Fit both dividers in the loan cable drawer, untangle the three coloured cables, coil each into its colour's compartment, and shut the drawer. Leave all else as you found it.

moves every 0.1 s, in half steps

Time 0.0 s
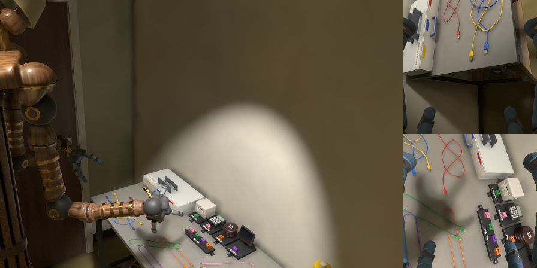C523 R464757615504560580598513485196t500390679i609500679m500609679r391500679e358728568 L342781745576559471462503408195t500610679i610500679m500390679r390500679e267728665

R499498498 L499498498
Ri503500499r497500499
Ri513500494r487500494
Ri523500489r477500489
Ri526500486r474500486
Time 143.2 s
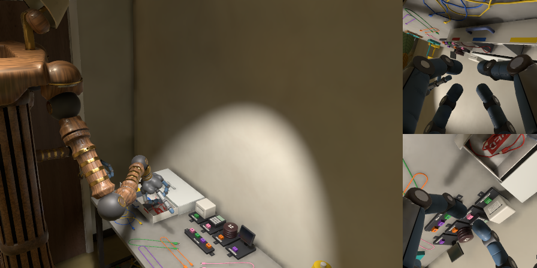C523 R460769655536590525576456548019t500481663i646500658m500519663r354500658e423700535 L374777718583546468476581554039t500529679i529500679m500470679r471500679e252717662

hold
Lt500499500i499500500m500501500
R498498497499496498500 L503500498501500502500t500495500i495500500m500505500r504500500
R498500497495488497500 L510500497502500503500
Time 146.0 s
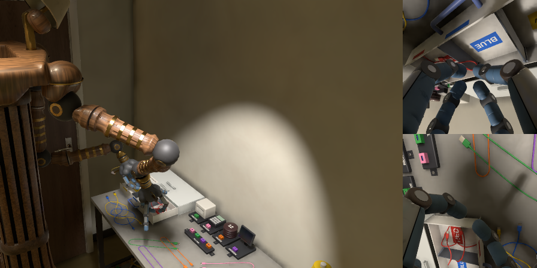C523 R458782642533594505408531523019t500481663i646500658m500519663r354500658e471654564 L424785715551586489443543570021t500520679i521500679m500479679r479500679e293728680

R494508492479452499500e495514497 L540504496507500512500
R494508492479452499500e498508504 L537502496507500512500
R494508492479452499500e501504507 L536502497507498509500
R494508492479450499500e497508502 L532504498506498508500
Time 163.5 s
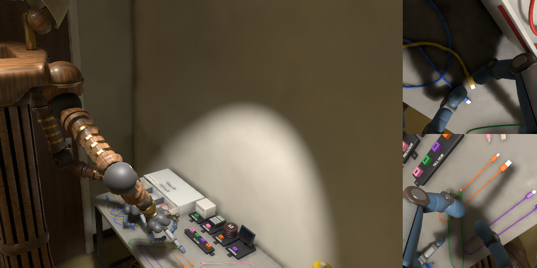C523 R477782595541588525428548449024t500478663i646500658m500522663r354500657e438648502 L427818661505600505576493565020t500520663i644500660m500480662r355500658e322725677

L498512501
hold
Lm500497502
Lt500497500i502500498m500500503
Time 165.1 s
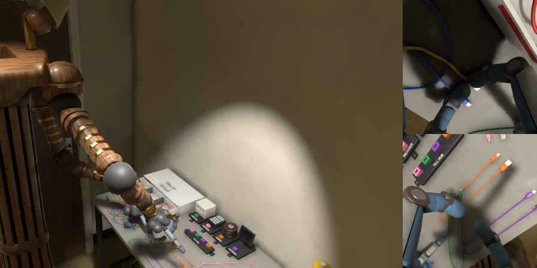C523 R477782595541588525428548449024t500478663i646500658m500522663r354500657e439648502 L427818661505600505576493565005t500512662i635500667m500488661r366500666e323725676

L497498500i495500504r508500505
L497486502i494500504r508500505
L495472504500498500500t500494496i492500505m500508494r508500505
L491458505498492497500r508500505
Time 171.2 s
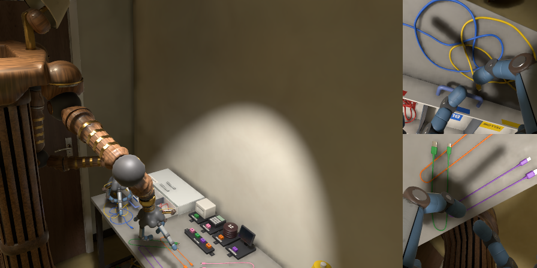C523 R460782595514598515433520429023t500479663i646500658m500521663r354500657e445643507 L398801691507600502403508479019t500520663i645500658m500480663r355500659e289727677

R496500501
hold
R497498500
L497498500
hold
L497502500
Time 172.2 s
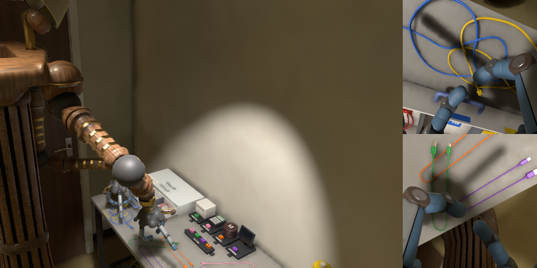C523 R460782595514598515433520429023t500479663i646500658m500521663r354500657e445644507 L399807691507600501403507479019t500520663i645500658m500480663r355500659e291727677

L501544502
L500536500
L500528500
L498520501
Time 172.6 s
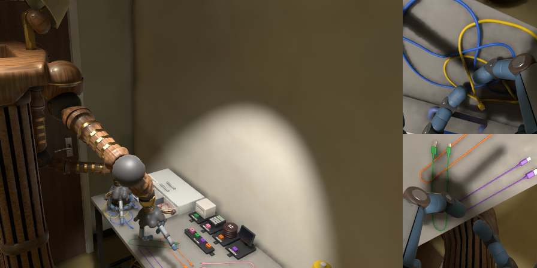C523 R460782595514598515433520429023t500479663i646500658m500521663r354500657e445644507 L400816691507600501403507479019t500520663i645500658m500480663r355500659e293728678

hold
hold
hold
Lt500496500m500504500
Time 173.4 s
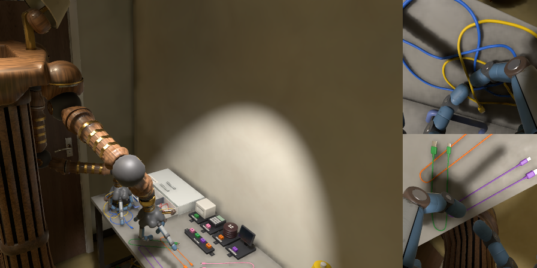C523 R460782595514598515433520429023t500479663i646500658m500521663r354500657e445644507 L400817691507600502403508479007t500513663i645500658m500486663r355500659e293728678

Lt500495500m500505500
Lt500495500m500505500
Lt500495500m500505500
Lt500494499m500506500
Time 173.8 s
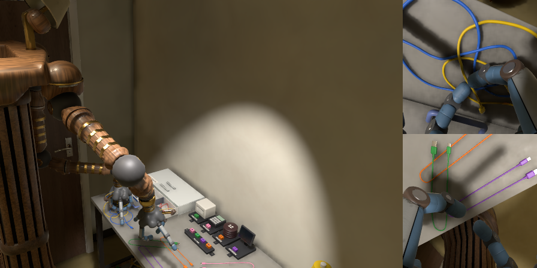C523 R460782595514598515433520429023t500479663i646500658m500521663r354500657e445644507 L400817691507600501403508479000t500509665i645500658m500490665r355500659e292728678

Lt500494499m500508500
Lt500496496m500505496r499500499
Lt500493494i498500501m500509493r501500501
Lt500490492i494500505m500512490r506500505
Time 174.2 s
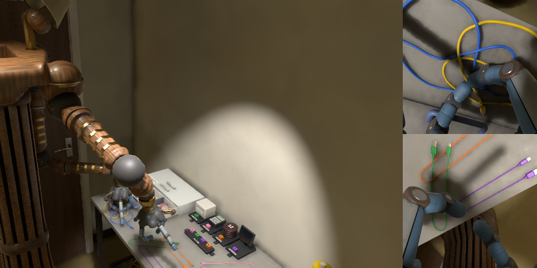C523 R460782595514598515433520429023t500479663i646500658m500521663r354500657e445644507 L400817691507600501403508479000t500508665i642500661m500491665r356500659e293728678

Li491500507r509500508
Li492500506r509500507
Li495500504r508500506
Li498500501r506500505
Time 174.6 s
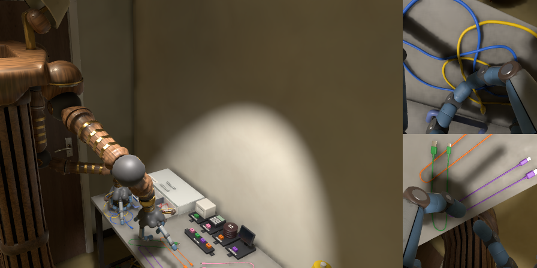C523 R460782595514598515433520429023t500479663i646500658m500521663r354500657e445644507 L400817691507600501403508479000t500507665i630500670m500492665r369500670e293728678

Lr503500502
Li499500500
Li495500503r502500501
L498496497502502499500i493500504r502500501
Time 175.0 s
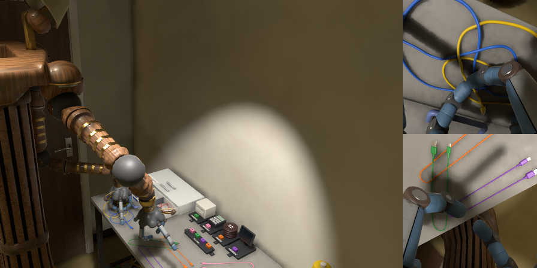C523 R460782595514598515433520429023t500479663i646500658m500521663r354500657e445644507 L400817691508600502403508479000t500507665i627500672m500492665r372500671e293728678

L498484488506506498500i493500504r503500501
L498470481510512497500r504500502
L498458478515524493500i496500502r505500503
L497452480515534490500r506500503
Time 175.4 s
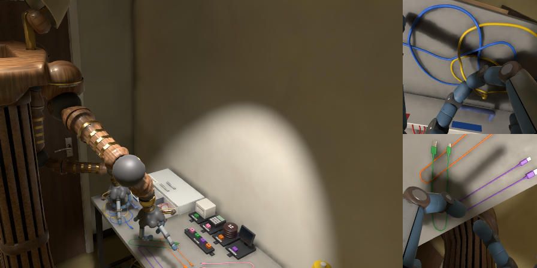C523 R460782595514598515433520429023t500479663i646500658m500521663r354500657e445644507 L400809688512599509401513494000t500507665i621500675m500492665r376500674e289727677

L498454481515542493500i497500501
L502462483515548496500
L504478486513550500500i497500501r503500501
L505492491512552503500i497500501r503500501
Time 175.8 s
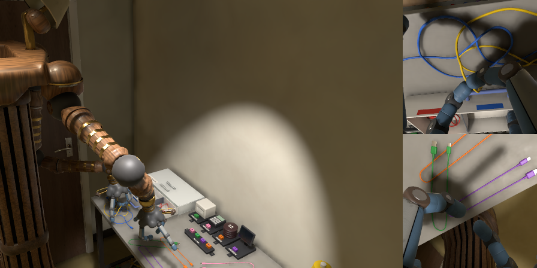C523 R459782595514598515433520429023t500479663i646500658m500521663r354500657e445644507 L401803684518597514406513532000t500507665i618500676m500492665r382500676e284727676

L508496491511552504500r503500501
L507496489511550504500r502500501
L506494488511550504500
L504496489512550506500
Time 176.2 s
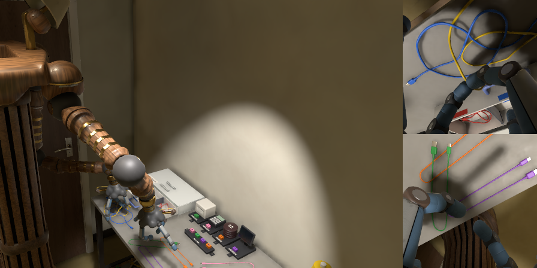C523 R460782595514598515433520429023t500479663i646500658m500521663r354500657e445644507 L404802682520597515426505567000t500507665i616500677m500492665r384500677e285727678

L505496491514550504500
L505496491514550504500
L507496489512550506500
L508498491511550507500
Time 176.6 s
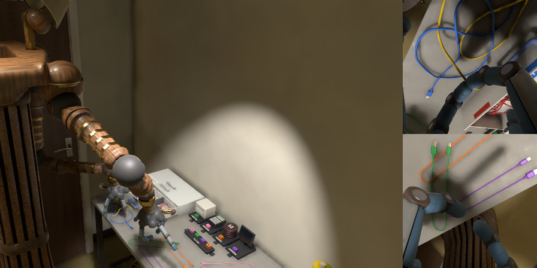C523 R460782595514598515433520429023t500479663i646500658m500521663r354500657e445644507 L406801680522596516458494591000t500507665i616500677m500492665r384500677e286727678

L510500490510552510500
L511504488510552510500
L514504489509550511500
L514504489507550512500
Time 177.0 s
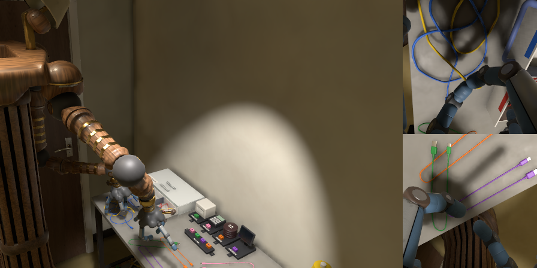C523 R460782595514598515433520429023t500479663i646500658m500521663r354500657e445644507 L409802677519597515498485599000t500507665i616500677m500492665r384500677e291728679

L514506489506550511500
L515508490504550512500
L515514490503550513500
L515520490498548514500
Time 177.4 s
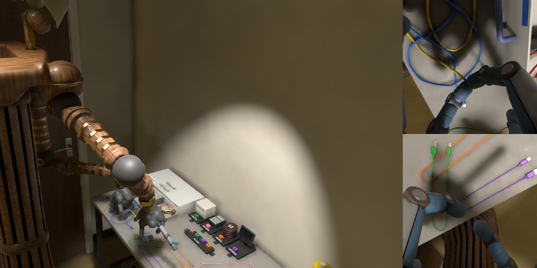C523 R460782595514598515433520429023t500479663i646500658m500521663r354500657e445644507 L413805675514598510538485591000t500507665i616500677m500492665r384500677e298728679

L512528493495540517500
L509530495492532516500
L506524498493522513500
L502514499496512508500
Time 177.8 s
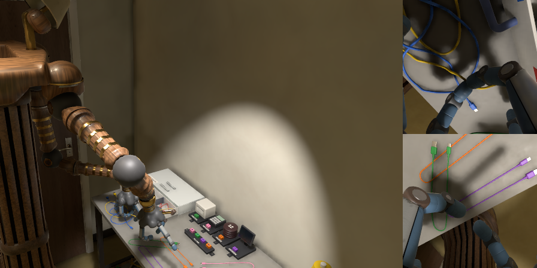C523 R460782595514598515433520429023t500479663i646500658m500521663r354500657e445644507 L415812673505600504558494581000t500507665i616500677m500492665r384500677e308727679

L499506498497506502500
L497500500
hold
hold
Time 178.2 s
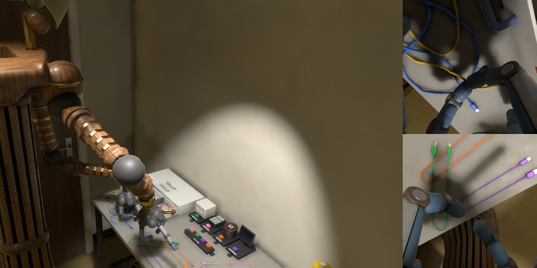C523 R459782595514598515433520429023t500479663i646500658m500521663r354500657e445644507 L415812673504600503560495580000t500507665i616500677m500492665r384500677e309727680

hold
L498496497500508500500
L494492492501516502500
L492488486503526500500
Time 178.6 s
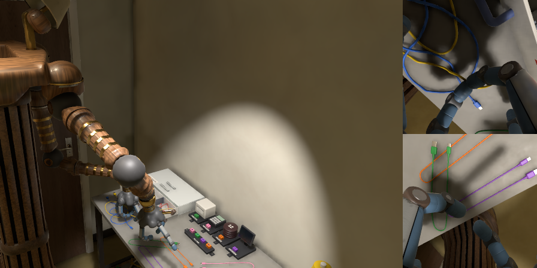C523 R460782595514598515433520429023t500479663i646500658m500521663r354500657e445644507 L414811672504600503566495575000t500507665i616500677m500492665r384500677e309727679

L491484482503536500500
L488486479501544502500
L487490477501550502500
L485498478501548502500
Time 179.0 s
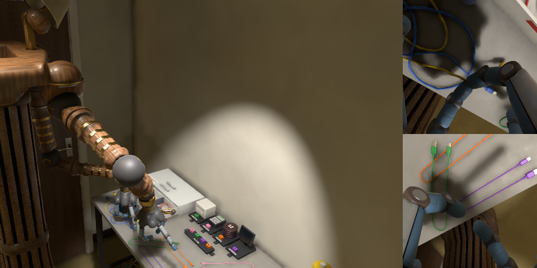C523 R460782595514598515433520429023t500479663i646500658m500521663r354500657e445644507 L412809667504600503588495547000t500507665i616500677m500492665r384500677e307727679

L486504483501542502500
L491510489500528500500
L495516494500514500500
L499520498500500500500
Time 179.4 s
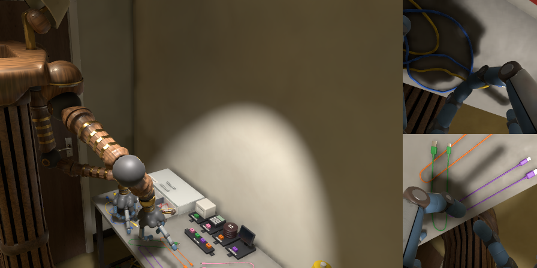C523 R460782595514598515433520429023t500479663i646500658m500521663r354500657e445644507 L411812665504600503595496530000t500507665i616500677m500492665r384500677e306727679

L502518503499490498500
L501510504499490498500
hold
hold
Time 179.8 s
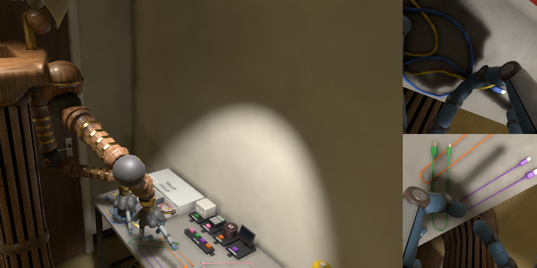C523 R460782595514598515433520429023t500479663i646500658m500521663r354500657e445644507 L412814665504600502594495535000t500507665i616500677m500492665r384500677e307727679

hold
hold
L500502503500498500500
L504504505500496500500
L504504505500494500500
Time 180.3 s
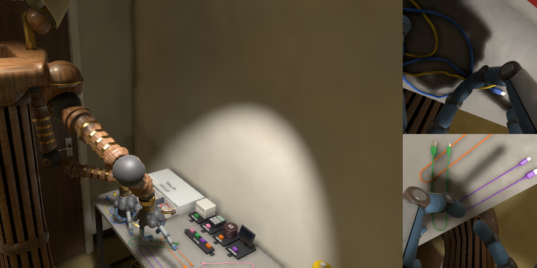C523 R460782595514598515433520429023t500479663i646500658m500521663r354500657e445644507 L412814666504600503593495536000t500507665i616500677m500492665r384500677e307727679

L501504504500494500500t500493494
L500502503t500498495i507500496m500506494r492500496
Lt500507497i520500489m500496497r483500491
Lt500512498i522500487m500489498r478500487
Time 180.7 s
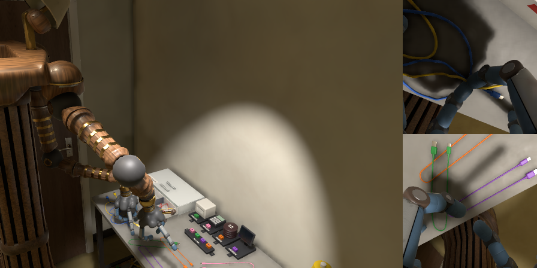C523 R460782595514598515433520429023t500479663i646500658m500521663r354500657e445644507 L413815666504600503592496539000t500509663i623500673m500492663r377500674e308727679

Lt500512500i516500489m500487500r481500488
Lt500509501i514500489m500490501r486500489
Lt500503500m500495501r491500492
Lm500499501r495500496
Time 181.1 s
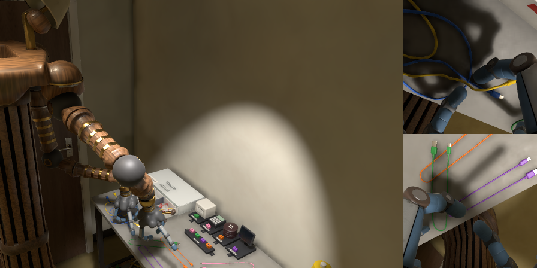C523 R460782595514598515433520429023t500479663i646500658m500521663r354500657e445644507 L413815666504600503592495539022t500521663i644500659m500479663r359500662e308727679

L497496500t500499500r497500497
L497482500r495500496
L499468498500496500500
L506464495500486500500
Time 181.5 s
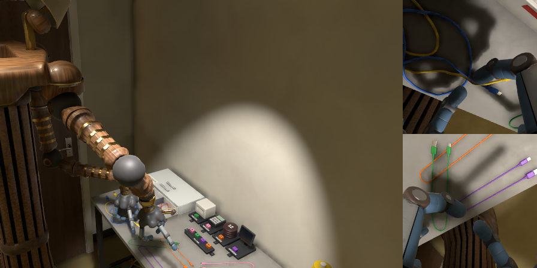C523 R460782595514598515433520429023t500479663i646500658m500521663r354500657e445644507 L413811666504600503592495540021t500520663i646500657m500479663r355500658e308727679

L514466492502476499500
L524474486502464499500
L532484482499454498500
L533490481499450498500
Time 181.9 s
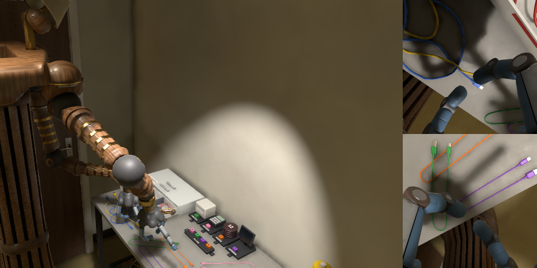C523 R460782595514598515433520429023t500479663i646500658m500521663r354500657e445644507 L419806663504600504577494563021t500520663i646500657m500479663r354500658e313726678

L532490479502450499500
L526488482502456499500
L522490485500464497500
L517494492499474498500
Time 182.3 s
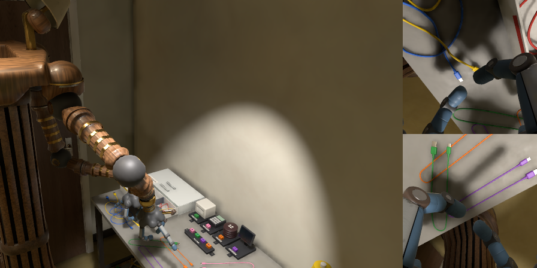C523 R460782595514598515433520429023t500479663i646500658m500521663r354500657e445644507 L426804659503600506551493586021t500520663i646500657m500480663r354500658e321725677

L509496495499482498500
L503496498
hold
L497498500500500500500
hold
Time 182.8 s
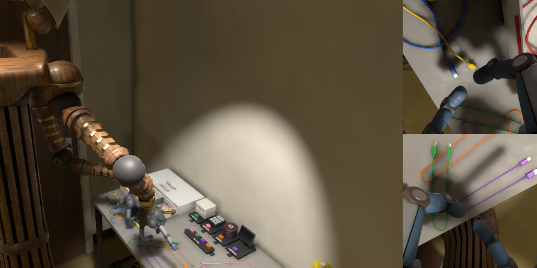C523 R460782595514598515433520429023t500479663i646500658m500521663r354500657e445644507 L427804658503600506544493590021t500520663i646500657m500480663r354500658e323724677

hold
L500512500500496500500
L504524502498492501500
L505536503497490500500
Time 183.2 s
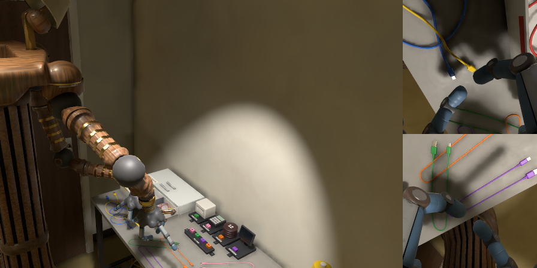C523 R460782595514598515433520429023t500479663i646500658m500521663r354500657e445644507 L428808658502600506540494591021t500520663i646500657m500480663r354500658e325724677

L505544503497488500500
L501540502
L500532500499496498500
L498526501
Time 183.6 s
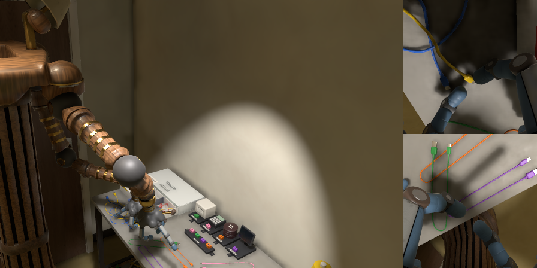C523 R460782595514598515433520429023t500479663i646500658m500521663r354500657e445644507 L429817659502600505535495593021t500520663i646500657m500480663r354500658e328723676

L497520502
L496510501500500500500
hold
hold
L498498501t500497500m500503500
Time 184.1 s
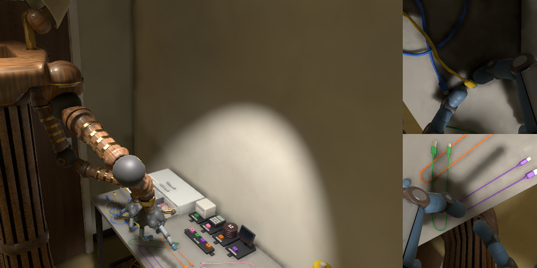C523 R460782595514598515433520429023t500479663i646500658m500521663r354500657e445644507 L429819659502600505535495594021t500520663i646500657m500480663r354500658e328723676

Lt500495500m500505500
Lt500495500m500505500
Lt500495500m500505500
Lt500495500m500505500
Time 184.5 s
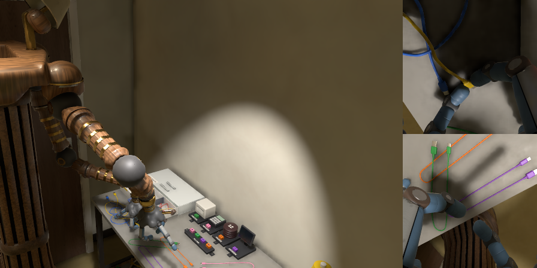C523 R460782595514598515433520429023t500479663i646500658m500521663r354500657e445644507 L429819659502600505535495594009t500514663i646500657m500485663r354500658e328723676

Lt500495500m500506500
Lt500498498i499500501m500504497r501500501
Lt500496495i494500505m500509492r505500504
Lt500492492i493500506m500513488r507500506
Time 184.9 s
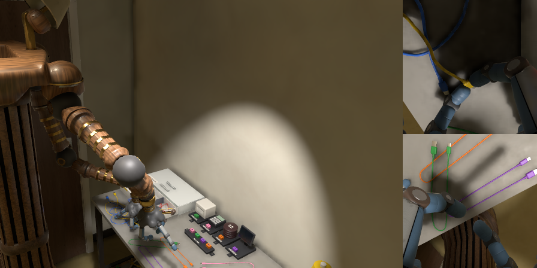C523 R460782595514598515433520429023t500479663i646500658m500521663r354500657e445644507 L429819659502600505535495594006t500513663i643500660m499487662r357500660e328723676

Li492500506r508500506
Lt500491494i492500506m501513491r508500506
Li492500506r508500506
Li492500505r508500505
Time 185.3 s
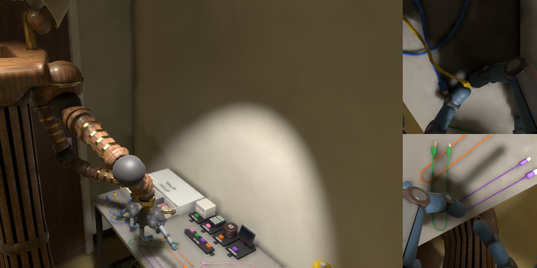C523 R460782595514598515433520429023t500479663i646500658m500521663r354500657e445644507 L429818659502600505535495594005t500512662i635500666m499487662r365500666e328723676

Lt500492494i492500505r508500505
Li492500505r508500505
L496500501i492500505r508500505
L492486503
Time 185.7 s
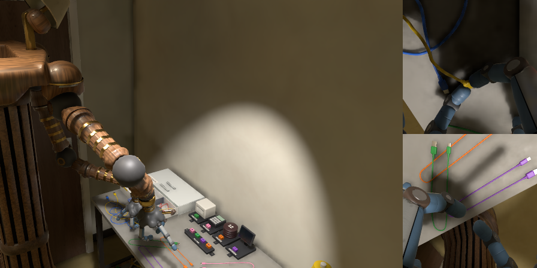C523 R460782595514598515433520429023t500479663i646500658m500521663r354500657e445644507 L429818659502600505535495594005t500512662i630500669m500487662r370500670e328723676

L488468507i492500505m500514490r508500505
L482452512498494497500i491500505r509500505
R494498502 L472442520494488492500i491500504r509500504
R487502513 L459440532489480486500
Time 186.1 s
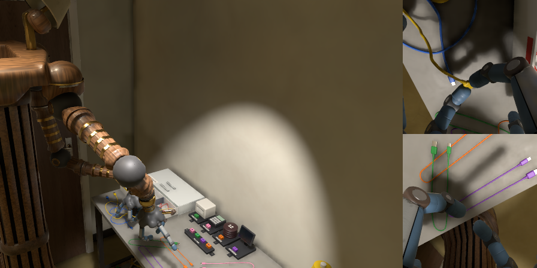C523 R459782595514598515433520429023t500479663i646500658m500521663r354500657e445644507 L425807662506600501529497596005t500512662i619500675m499487662r382500676e320725678

R478506527498500501500 L450440543483472482500i495500502r505500502
R468510543497500502500 L445440546481468482500
R459516558497500502500e517548540 L445442546479466483500
R451522573495500504500e514566550 L446448551479460486500
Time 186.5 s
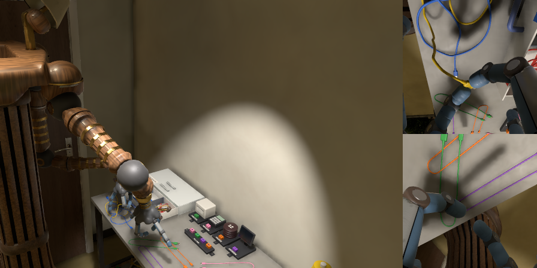C523 R452785606512598513432517428023t500479663i646500658m500521663r354500657e447651513 L413793672521597490504509600005t500512662i616500677m499487662r385500677e297728680

R445524582495500504500e517574563 L443454553481456489500e417496508
R442526587495500504500e516574572 L441464555485452497500
R437526588495500504500e514574578 L440472556486448501500
R437526588495500504500e509572582 L441478557488446502500
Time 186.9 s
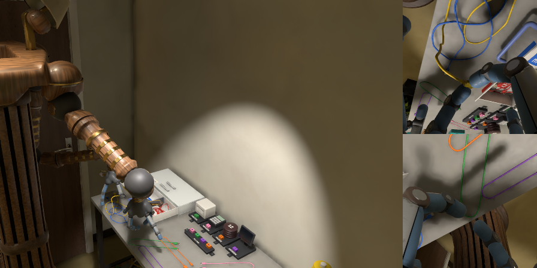C523 R438792625508599509432512428023t500479663i646500658m500521663r354500657e450668528 L401786684528595489467521592005t500512662i616500677m499487662r385500677e279727680

R440526589495500504500e503570584 L444480555490448503500
R439526587495500504500e497568587 L449482548490452503500
R441524583495500504500e493564585 L454486542490458503500
R449520571495500504500e490552574 L467490532494470502500
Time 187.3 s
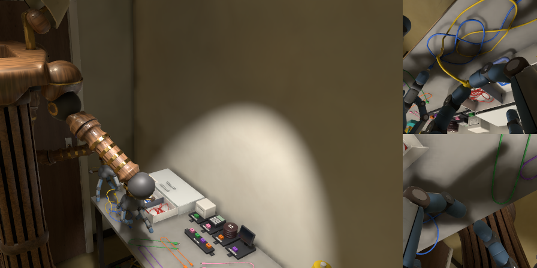C523 R425797644505600505431507428023t500479663i646500658m500521663r354500657e450683548 L390782694530595491437526573005t500512662i616500677m499487662r385500677e269724677

R458516559497500502500e490540562 L478494520497482502500
R471512544e491528543 L487496510498490501500
R478508527e493518526
R490502513500500500500e497508512
